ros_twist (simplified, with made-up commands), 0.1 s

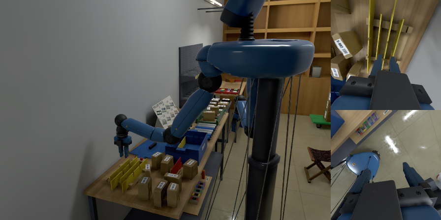R 285 -402 1017, 6 -5 -100, 0 -100 5, 94. L 539 434 1007, 0 0 -100, 90 44 -1, 24. Base. Camera -623 1128 1700, 71 -64 -30, -67 -74 -2

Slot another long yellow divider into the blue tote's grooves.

right_twist: {linear: {x: 0.000, y: 0.000, z: 0.000}, angular: {x: 0.00, y: 0.00, z: 0.00}}
right_gripper: {position: 0.094}
left_twist: {linear: {x: 0.004, y: 0.000, z: -0.158}, angular: {x: 0.00, y: 0.00, z: 0.00}}
left_gripper: {position: 0.024}
cmd_vel: {linear: {x: 0.000, y: 0.000}, angular: {z: 0.00}}
